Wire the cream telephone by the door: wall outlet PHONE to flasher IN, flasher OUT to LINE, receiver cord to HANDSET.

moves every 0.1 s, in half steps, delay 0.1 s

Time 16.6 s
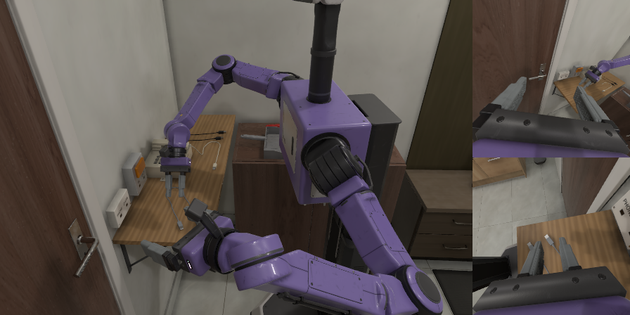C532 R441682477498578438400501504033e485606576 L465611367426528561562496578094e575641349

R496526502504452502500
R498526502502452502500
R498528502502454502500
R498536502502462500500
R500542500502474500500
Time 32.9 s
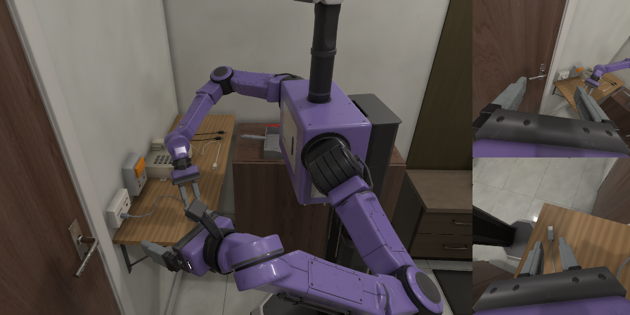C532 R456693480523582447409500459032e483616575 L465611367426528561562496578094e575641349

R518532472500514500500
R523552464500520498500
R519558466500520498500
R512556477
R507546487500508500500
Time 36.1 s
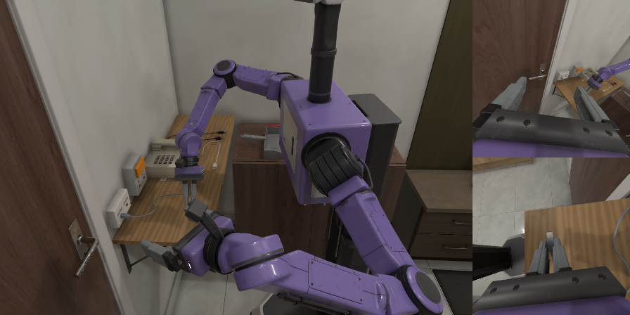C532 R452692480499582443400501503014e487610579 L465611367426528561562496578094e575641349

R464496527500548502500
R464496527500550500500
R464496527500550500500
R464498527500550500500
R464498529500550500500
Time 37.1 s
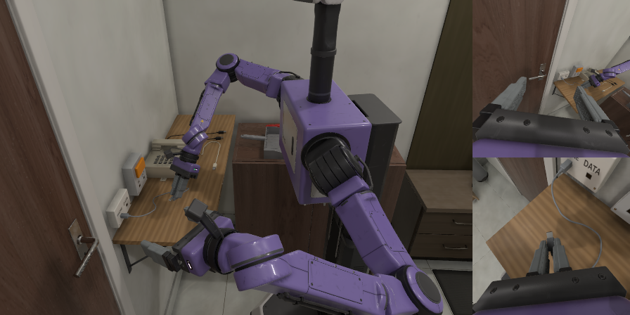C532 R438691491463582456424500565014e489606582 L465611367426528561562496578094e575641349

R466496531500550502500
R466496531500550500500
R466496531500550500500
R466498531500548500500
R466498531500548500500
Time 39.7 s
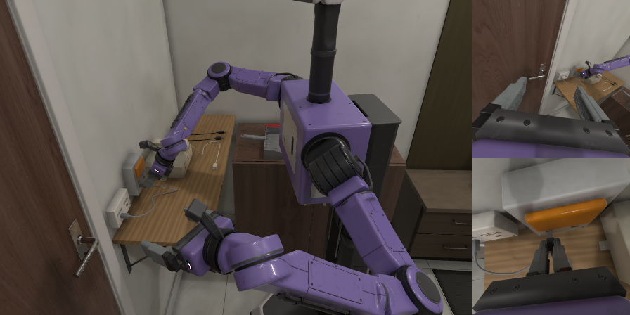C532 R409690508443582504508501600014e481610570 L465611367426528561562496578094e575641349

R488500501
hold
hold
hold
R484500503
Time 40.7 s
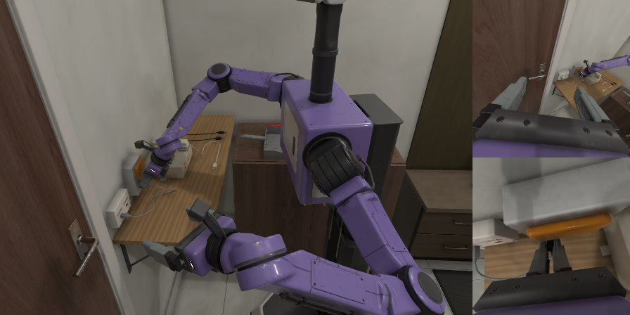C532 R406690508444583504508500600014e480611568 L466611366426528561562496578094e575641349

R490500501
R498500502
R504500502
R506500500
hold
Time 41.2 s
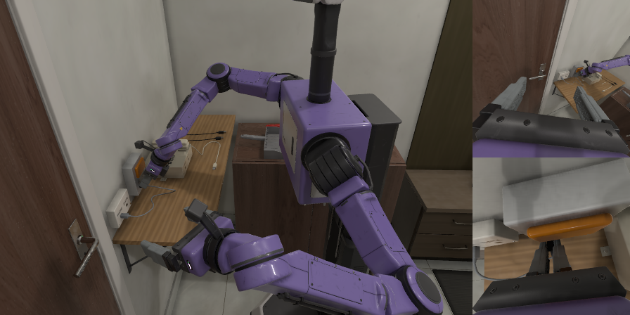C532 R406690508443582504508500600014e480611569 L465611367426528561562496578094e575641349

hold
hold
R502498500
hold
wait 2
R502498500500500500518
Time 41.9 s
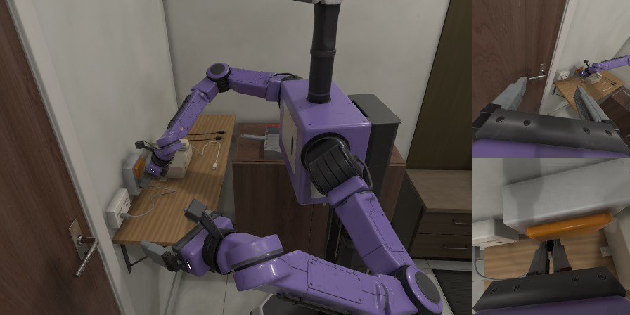C532 R406690508443582504508500600014e480611569 L465611367426528561562496578094e575641349

hold
hold
hold
R500500502
R516482501
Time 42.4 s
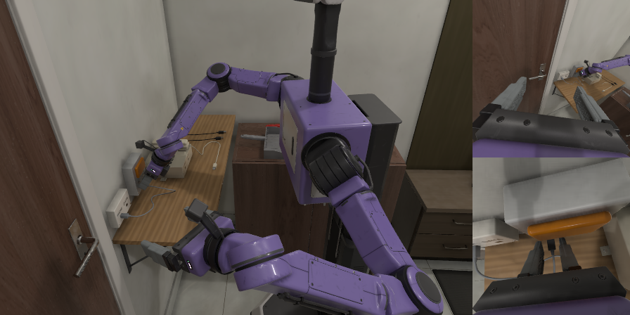C532 R406690508443582504508500600032e480610569 L465611367426528561562496578094e575641349

R536458503
R551440512500512500500
R556436523500526500500
R551444540500538500500
R545454555500546500500
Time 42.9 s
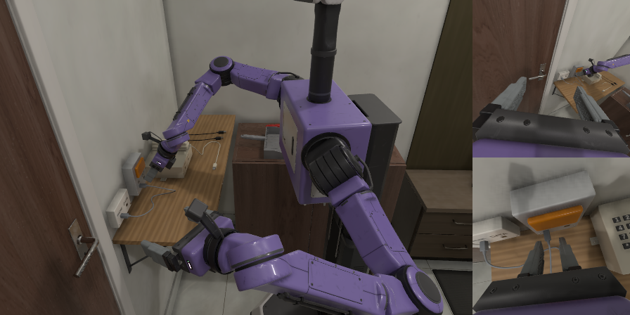C532 R414681510443582508515501599032e483606573 L465611367426528561562496578094e575641349

R540466567502550498500
R536474575502550498500
R533480582502552498500
R531486584500552500500
R531490584500552500500
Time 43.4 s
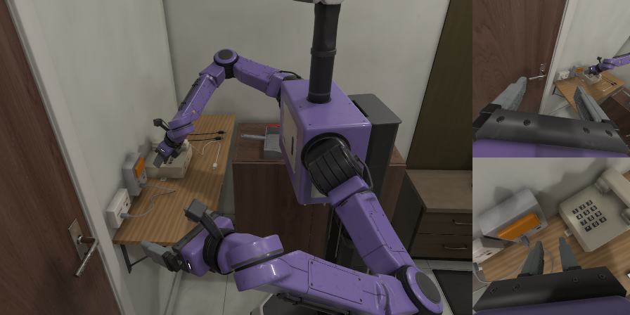C532 R421675524449582527547500588032e487600577 L465611367426528561562496578094e575641349

R529492586502552500500
R529494586502552498500
R529496584502552498500
R531498584500552500500
R531498584500550500500
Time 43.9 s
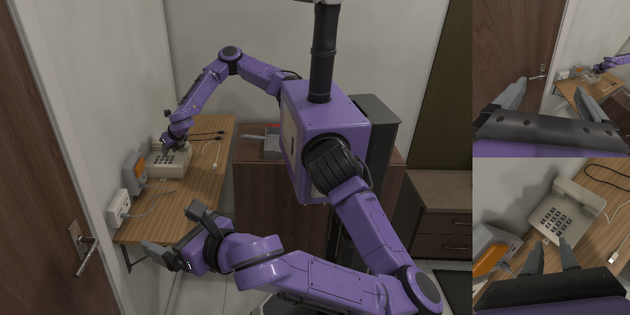C532 R427674540462582543575500566032e491598582 L465611367426528561562496578094e575641349

R531498584500550500500
R531500584502550498500
R531502582502552498500
R531502580502552500500
R533502580500550500500
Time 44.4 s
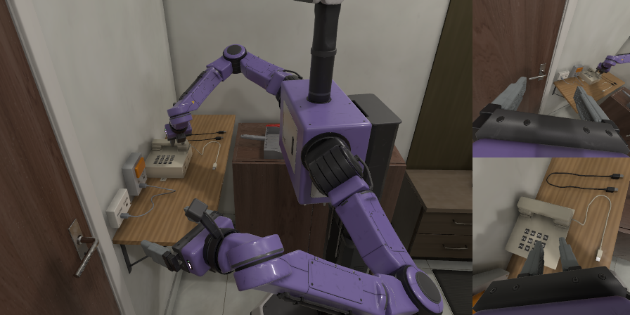C532 R433674557479582553593500537032e495599587 L465611367426528561562496578094e575641349

R533504580500550500500
R533504580500550500500
R533504580502550500500
R530504578502550500500
R530504578500550498500
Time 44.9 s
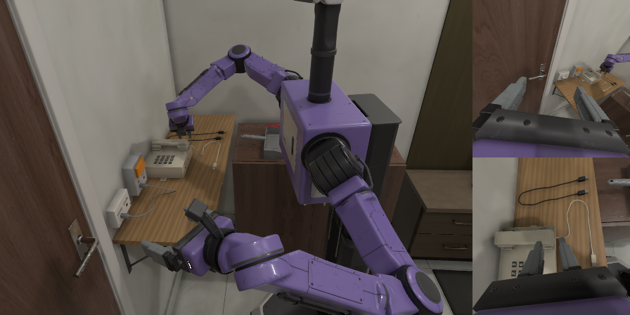C532 R440674573498582557600500503032e500600592 L465611367426528561562496578094e575641349

R530506576500550498500
R532508576500550500500
R532508576500550500500
R532508576500550500500
R530508576500550500500
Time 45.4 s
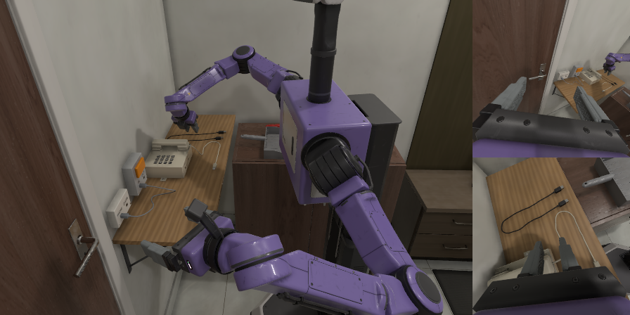C532 R446676588518582554595500468032e505602596 L465611367426528561562496578094e575641349

R530508574502550500500
R530510574502550500500
R530510572502550500500
R530512572500550500500
R530512572500550500500
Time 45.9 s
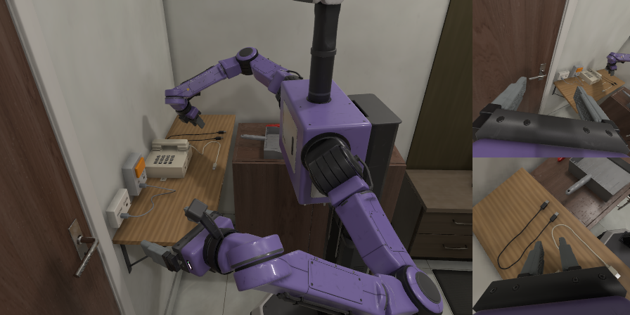C532 R452678603536582545578500437032e509605599 L465611367426528561562496578094e575641349

R528514572500550500500
R528514572500550500500
R528516570500550500500
R528518568500550500500
R526522568500550500500
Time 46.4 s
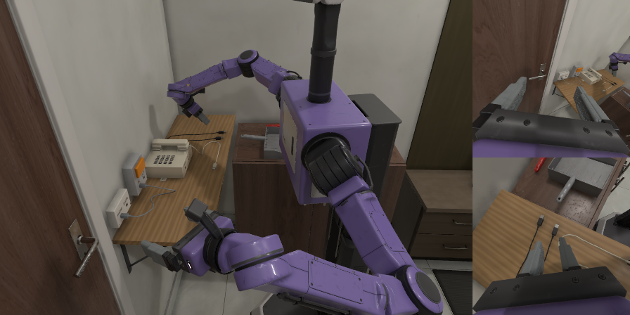C532 R457681618549582529551500414032e510608600 L465611367426528561562496578094e575641349

R525526566500548500500
R523532564502548500500
R523538560502548500500
R518546551502540500500
R513550537500528502500
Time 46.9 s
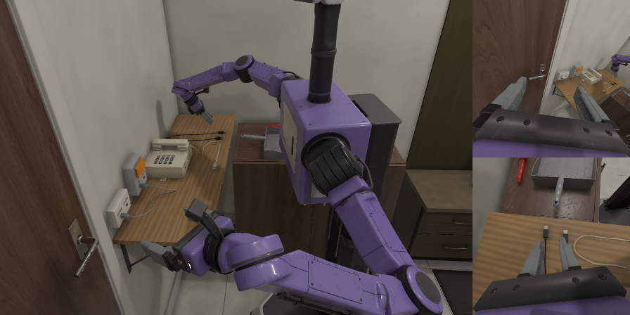C532 R462687631556582511519500402032e506613598 L465611367426528561562496578094e575641349

R508542523500516502500
hold
hold
hold
hold
R518516505
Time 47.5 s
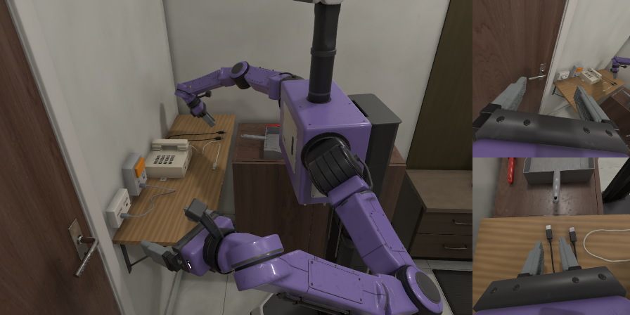C532 R464693635557582505509500400032e502619596 L465611367426528561562496578094e575641349

R535532511
R545550512500502500500
R543560511
R531558508
R518548505
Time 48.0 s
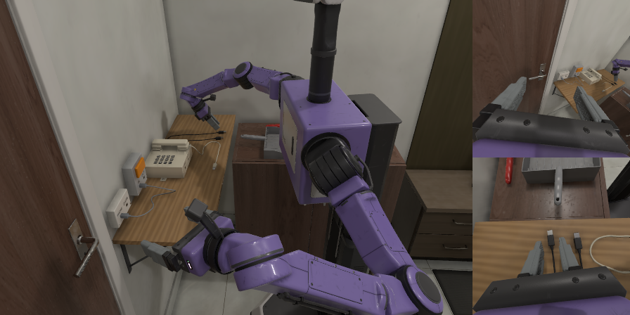C532 R469699636557582505509500400032e506620598 L465611367426528561562496578094e575641349

R506530502
hold
hold
hold
hold
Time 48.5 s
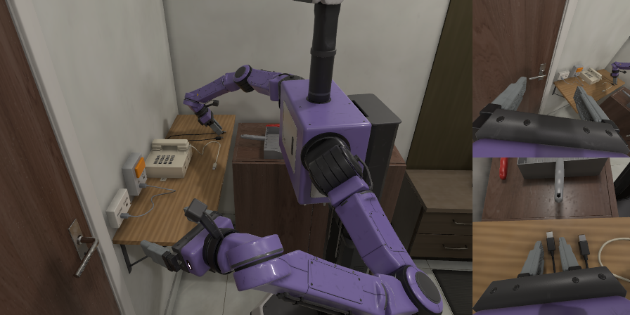C532 R472706637557582505508500400032e506623598 L465611367426528561562496578094e575641349

hold
R500500500502500500468
hold
hold
hold
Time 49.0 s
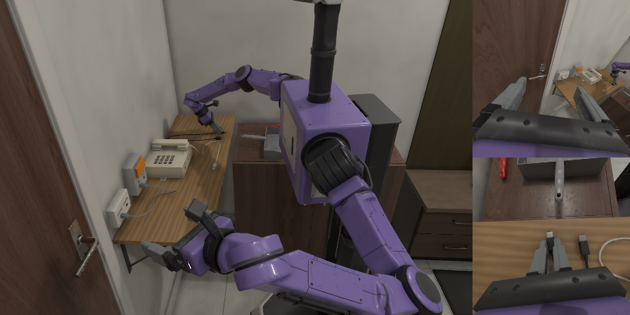C532 R472706637557582505508501400014e506623598 L465611367426528561562496578094e575641349

R498494500
R490482499
R482464497
R476446498
R478444498
hold
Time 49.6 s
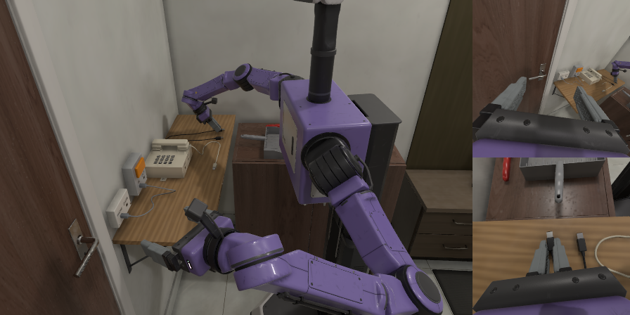C532 R469701637557582505508501400014e506621598 L465611367426528561562496578094e575641349

hold
R500494500
hold
hold
R494470500498494500500
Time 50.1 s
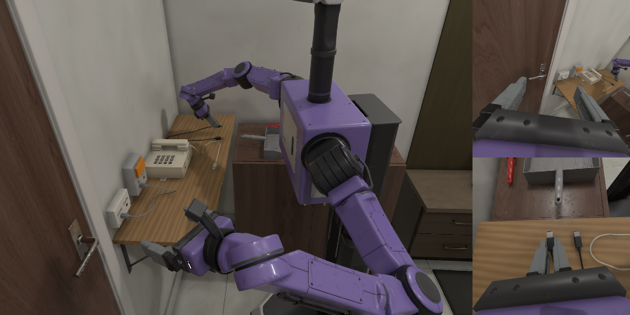C532 R468696636557582505509501400014e505619598 L465611367426528561562496578094e575641349

R488440501498486500500
R476414504498474502500
R470406504500462502500
R462408501500454502500
R460414499500450502500
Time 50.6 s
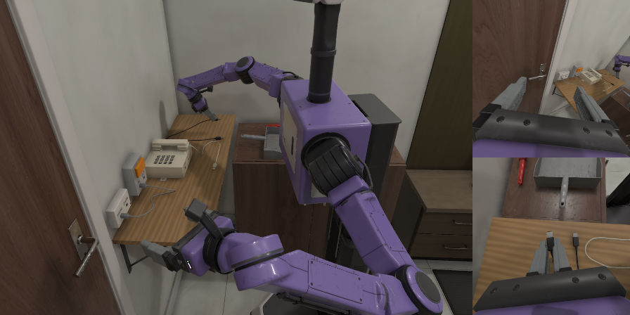C532 R465685637555583511520500402014e508613599 L465611367426528561562496578094e575641349

R459418495498450500500
R459420493498450500500
R459420487498450500500
R460422483500450500500
R464422475500450500500
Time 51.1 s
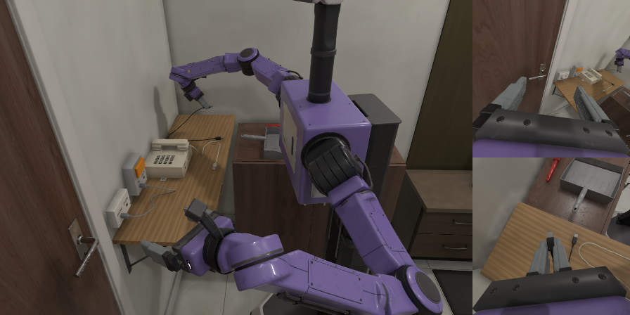C532 R456669636547584528553499415014e510605600 L465611367426528561562496578094e575641349

R467424467500450500500
R470428458500448500500
R474432452502450500500e525480508
R479438444502450498500
R484444433502450498500
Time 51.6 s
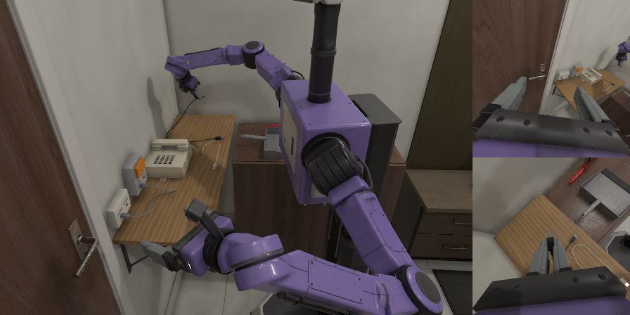C532 R450654629534584543579500439014e515599601 L465611367426528561562496578094e575641349

R494452424502450498500
R501460416502450500500
R508466407502450500500
R514474401502450498500
R522480396502450498500
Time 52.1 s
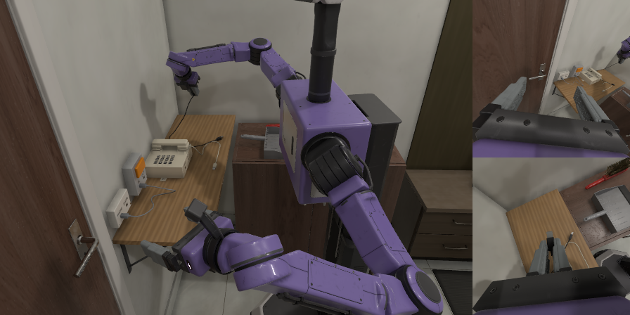C532 R448644614517583554595500470014e521597603 L465611367426528561562496578094e575640349

R527488391500450498500
R533496387500450500500
R537504385500450500500
R536510381500450500500
R532514381500450498500
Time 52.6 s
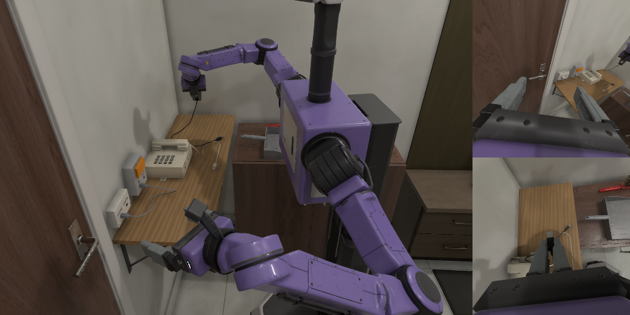C532 R453641592497582557600500505014e526598605 L465611367426528561562496578094e575640349

R526520379498450498500
R520524378498450498500
R510530379498448500500
R500534378498448500500
R492538378498448500500
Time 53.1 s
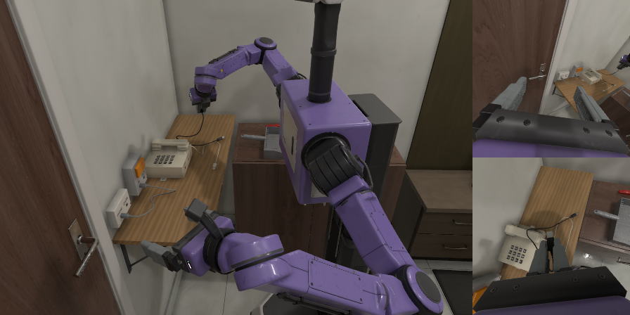C532 R458645568477581553592500539014e524596604 L465611367426528561562496578094e575640349

R484542379496448498500
R476546384496448498500
R471552388496448498500
R461556393496448500500
R454560399496450500500
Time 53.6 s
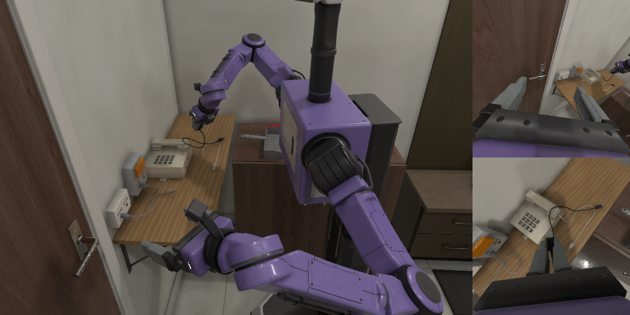C532 R455653545461582542572499569014e511591596 L465611367426528561562496578094e575640349

R442566408496448500500
R433572417498448500500
R420578428498448500500
R411584439498448500500
R404592452496448500500
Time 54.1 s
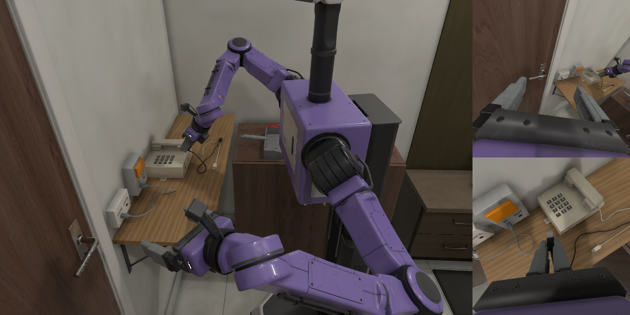C532 R444666527449582526544499590014e498593587 L465611367426528561562496578094e575640349

R401596462496450500500
R404598478498456498500
R409592491498466498500
R418570501498478500500
R428546504
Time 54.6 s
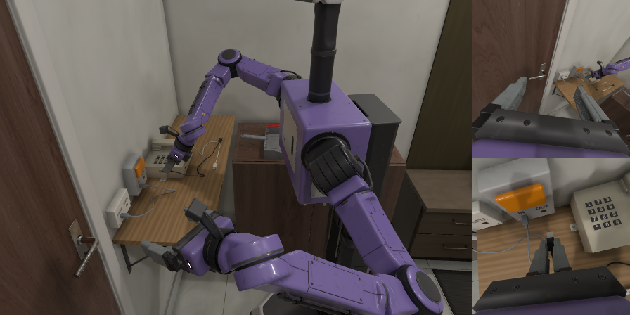C532 R425684519444583508513499599014e490602583 L465611367426528561562496578094e575640349

R452524504
hold
hold
hold
R498500500
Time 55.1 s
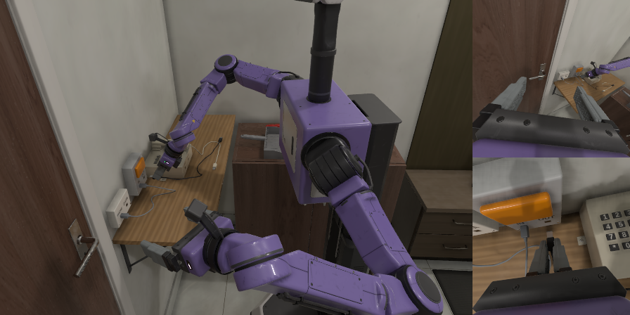C532 R416690520443582504508500600014e488606580 L465611367426528561562496578094e575640349

hold
R494502500
R488504501502498500500
R480504502
R476502502
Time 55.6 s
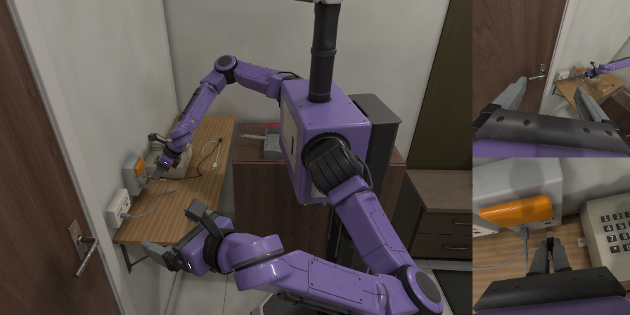C532 R415690520443582505508500600014e487607580 L465611367426528561562496578094e575640349

R474502502
R478500502
R482500501
R484500501
R486500501
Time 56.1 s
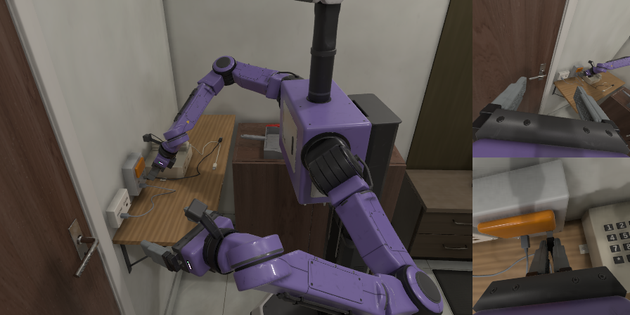C532 R410690520444582505507499600014e486607578 L465611367426528561562496578094e575640349

R486500503
hold
R488502503
hold
hold
